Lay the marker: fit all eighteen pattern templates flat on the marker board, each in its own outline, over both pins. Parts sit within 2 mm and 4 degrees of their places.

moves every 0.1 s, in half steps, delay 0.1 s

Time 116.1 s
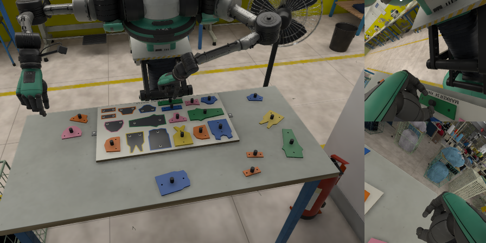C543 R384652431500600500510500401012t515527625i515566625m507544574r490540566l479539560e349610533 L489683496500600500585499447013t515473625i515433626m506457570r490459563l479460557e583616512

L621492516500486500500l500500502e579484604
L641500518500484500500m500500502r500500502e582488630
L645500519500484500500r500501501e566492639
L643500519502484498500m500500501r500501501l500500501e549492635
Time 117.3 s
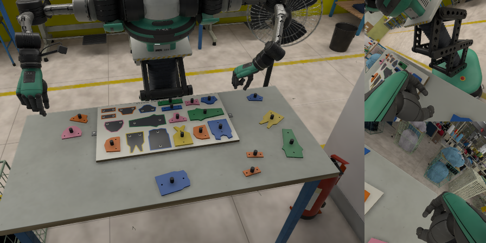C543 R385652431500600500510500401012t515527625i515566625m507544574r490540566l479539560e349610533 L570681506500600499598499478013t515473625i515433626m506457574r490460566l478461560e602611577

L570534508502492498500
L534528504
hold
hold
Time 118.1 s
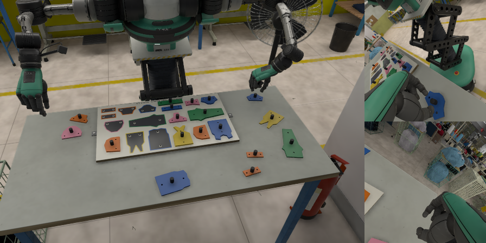C543 R385652431500600500510500401012t515527625i515566625m507544574r490540566l479539560e349610533 L583687508501600500599499483012t515473625i515433626m506457574r490460566l478461560e602611577

L496538502t500495500
L498520502t500495500i501506500
L500508500t500495500i501506500
Lt500495500i501506500
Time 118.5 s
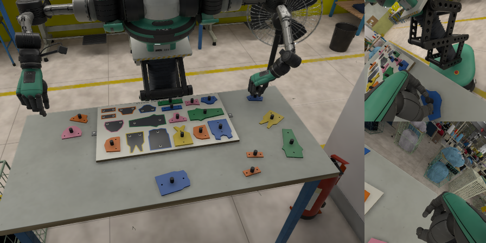C543 R385652431500600500510500401012t515527625i515566625m507544574r490540566l479539560e349610533 L582693508500600500599500483003t515467625i516441626m506457574r490460566l478461560e603612575

Lt500497499i500504499
Lt500493497i501507497m500500498r500500498l501500498
Lt501489496i502510496m500500497r500500497
Lm500500497l501500497
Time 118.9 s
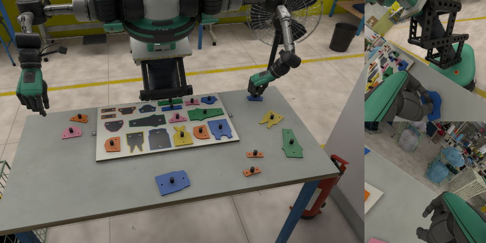C543 R385652431500600500510500401012t515527625i515566625m507544574r490540566l479539560e349610533 L582693508500600500599500483002t515466624i516442626m506457572r490460564l479461558e603612575

L500494502t501489497i502511497m500500497r500500497
L500474500m500500497r500500497l500500498
L496450500m500500497r500500497l500500498
L482438496498498500500
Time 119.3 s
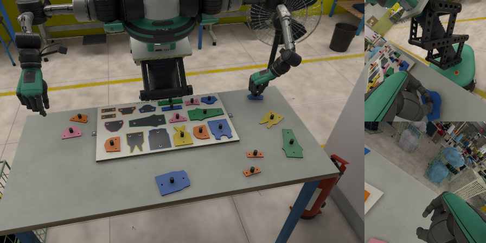C543 R385652431500600500510500401012t515527625i515566625m507544574r490540566l479539560e349610533 L582687508500600500599500483001t515466624i517442626m506456568r490460561l479460555e602611576

L459442493i501511496m500500497r500500497l500499498
L419464485500496500500
L386484477502494500500m500500497r500499497l500499498
L368496473502492500500
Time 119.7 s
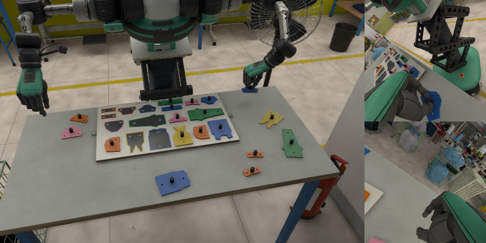C543 R385652432500600500510500401012t515527625i515566625m507544574r490540566l479539560e349610533 L568680505501600500599499486002t515466624i516442626m507456566r491460558l479459553e602611576

L364498472500490502500t502489497m500499497l500499498
L362500474498490502500r499499499
L362500474498492502500e505506420
L362500474500492502500e499500403
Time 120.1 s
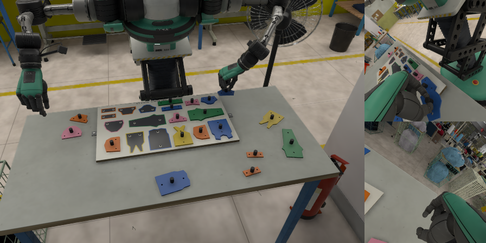C543 R385652431500600500510500401012t515527625i515566625m507544574r490540566l479539560e349610533 L536680499501600500600499493002t516466624i516443626m507455563r490459557l478458551e604612563

L365498470500492500500r500498499
L362500472500490502500
L362500472498490502500
L362500474498492502500e456500372
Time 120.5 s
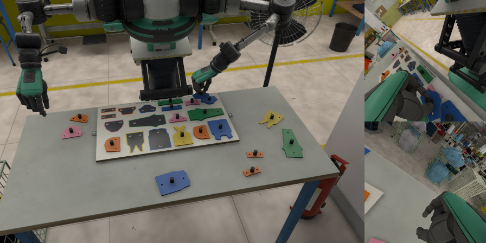C543 R385652431500600500510500401012t515527625i515566625m507544574r490540566l479539560e349610533 L512680494501600500600499498002t516466624i516443626m507455563r490457556l478458551e600613539

L362500474498492502500e439496368
L364500472498492502500e422494372
L362500472498490502500
L362500474498490502500
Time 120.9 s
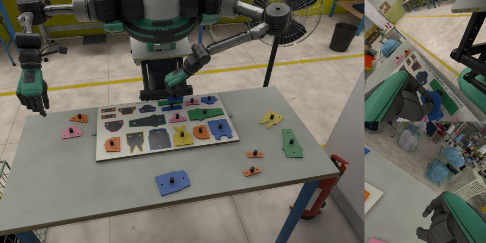C543 R385652431500600500510500401012t515527625i515566625m507544574r490540566l479539560e349610533 L485680488501600500600499504002t516466624i516443626m507455563r490457556l478458551e585612513

L368502475498492502500
L398512478498494502500
L435524486e440512461
L471532493
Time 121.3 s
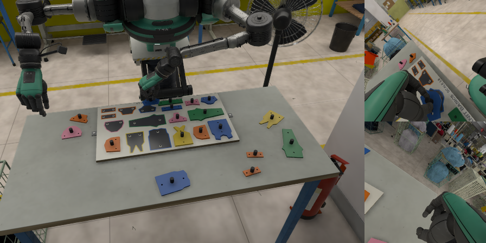C543 R384652431500600500510500401012t515527625i515566625m507544574r490540566l479539560e349610533 L464683484500600500600500508002t516466624i516442626m507455563r490457556l478458551e568615499

L492532497
L500520498
L500508498500498500500
hold
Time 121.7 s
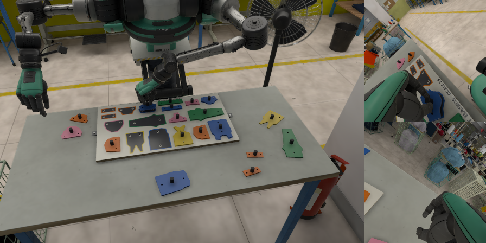C543 R385652431500600500510500401012t515527625i515566625m507544574r490540566l479539560e349611533 L463687484500600499600500508002t516466624i516443626m507455563r490457556l478458551e566617498

hold
hold
L500498502
L498500504
L498504504
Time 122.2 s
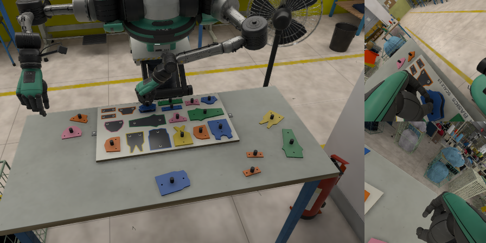C543 R385652431500600500510500401012t515527625i515566625m507544574r490540566l479539560e349611533 L462687484500600500600500509002t516466624i516443626m507455563r490457556l478458551e566617498

L498510502
L500512500
L500512500
L500510500
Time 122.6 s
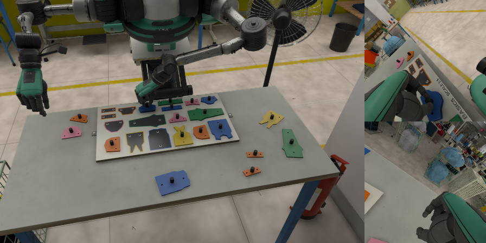C543 R385652431500600500510500401012t515527625i515566625m507544574r490540566l479539560e349611533 L462690484500600500600500509002t516466624i516443626m507455563r490457556l478458551e566618498

L500508500
hold
hold
Lt501490497i502509497
Lt501495499i501505499
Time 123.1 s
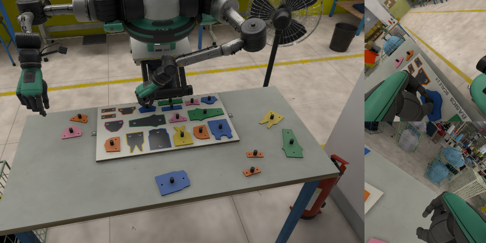C543 R385652431500600500510500401012t515527625i515566625m507544574r490540566l479539560e349611533 L462690484500600500600500509002t516466625i516443626m507455563r490457556l478458551e565619498

L500502500t500501500i499500500
Li499499500
Lt500502500i500499500
Lt500502500i500498500
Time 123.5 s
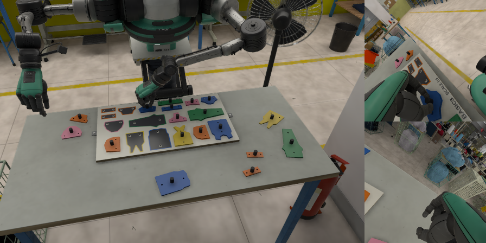C543 R385652431500600500510500401012t515527625i515566625m507544574r490540566l479539560e349611533 L462691484500600500600500509005t515468625i516441626m507455563r490457556l478458551e565619498

L500496500t500503500i500497500
L500478500t500506499i499493499m500502503r500501502l500501503
L504458500t500503499m500501507r500502506
L518454500500498500500t500502500m500499506r500501504l501502506
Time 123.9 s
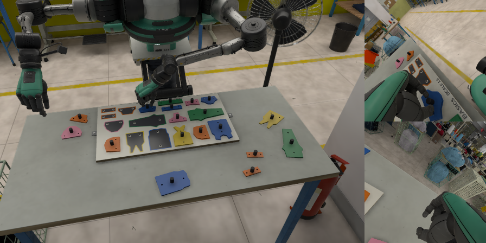C543 R385652431500600500510500401012t515527625i515566625m507544574r490540566l479539560e349611533 L462687484500600500600500509012t515473624i515435625m507457566r490458558l478459553e566617498

L541464497m500500504r500501503e536472520
L578478491500496500500m500500502r500502504l500500503
L612490489500492500500m500500502l500500502
L632498487500492500500m500500502r500501503l500500502
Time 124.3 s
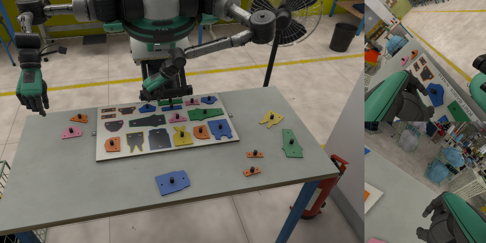C543 R384652431500600500510500401012t515527625i515566625m507544574r490540566l479539560e349610533 L477682482500600499599500512013t515473625i515433625m507457570r490461564l478460558e579613507

L636500488500492500500m500500502e586492594
L634502487502492498500m499500502r500499501
L632500487502492498500m499500502r500499501
L635500485502492498500m500500502
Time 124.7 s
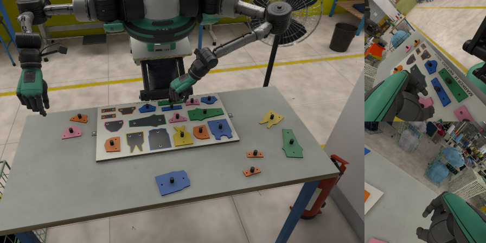C543 R385652431500600500510500401012t515527625i515566625m507544574r490540566l479539560e349610533 L504681480500600499598500518013t515473625i515433625m506457573r490460565l478461559e595612527

L637502486500492498500
L634502487500494498500
L634500487500494500500e521494577
L633500485502492500500
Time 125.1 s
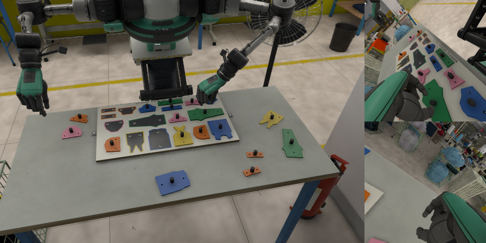C543 R385652431500600500510500401012t515527625i515566625m507544574r490540566l479539560e349610533 L535682477500600499597501524013t515473625i515433625m507457574r490460566l478461559e602613546

L633500485500492498500
L632502487500492498500
L634500487500492498500
L635498485500492498500
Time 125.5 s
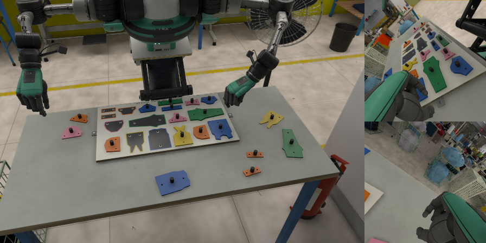C543 R385652431500600500510500401012t515527625i515566625m507544574r490540566l479539560e349610533 L562682474500600499596500529013t515473625i515433625m507457574r490460566l478461559e603612556

L632500487502492498500
L633500485500492500500
L626502486500492500500
L598518491500494498500e500500482
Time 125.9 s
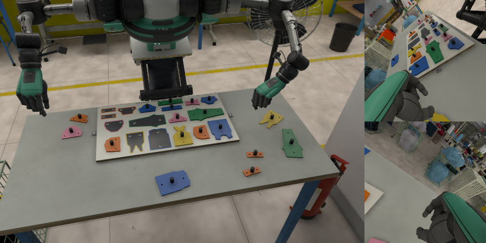C543 R385652431500600500510500401012t515527625i515566625m507544574r490540566l479539560e349610533 L588682472500600499594500535013t515473625i515433625m507457574r490460566l478461559e604613557

L561532495
L529526495
L508510499
hold
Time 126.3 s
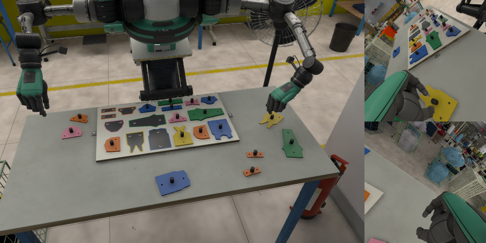C543 R385652431500600500510500401012t515527625i515566625m507544574r490540566l479539560e349611533 L594686471501600500594500535013t515473625i515433625m507457574r490460566l478461559e603613554

L498500502
L498504500t500497500i500502500
L496522500t500494500i500504500
L494540501i500504500
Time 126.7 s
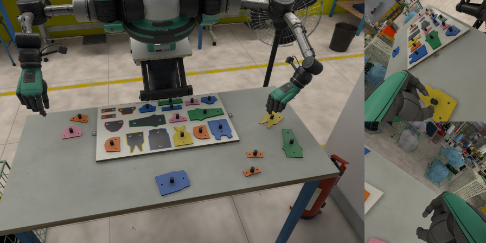C543 R385652431500600500510500401012t515527625i515566625m507544574r490540566l479539560e349611533 L594688471501600500594499535010t515471625i515435625m507457574r490460566l478461559e603613553

L496536502500500502500t500495500i501505500
L498520502t500495500i501505500
L500506500t500495500
Lt500499500
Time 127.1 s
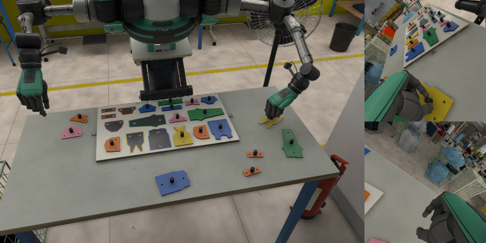C543 R385652431500600500510500401012t515527625i515566625m507544574r490540566l479539560e349611533 L593693471500600499594500535002t515465625i516439626m507457574r490460566l478461559e603615552

Lt500496499i500504499
Lt500492497i501508497m500500497r500500498l501500498
Lt501490496i502510496r500500497
Lt501489497i502510497m500500497l501500497
L500496500m500500497r500500497
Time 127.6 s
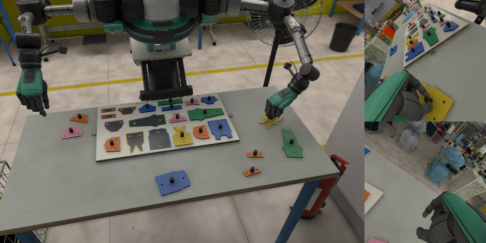C543 R385652431500600500510500401012t515527625i515566625m507544574r490540566l479539560e349611533 L593693471500600500594500535001t515464624i516441625m507457571r490460563l479460557e603615552

L500474500m500500497r500500497l500500498
L498450500t501490497i501510497m500500497l500500498
L484438496500496500500m500500497r500500497l500500498
L463442492500492500500
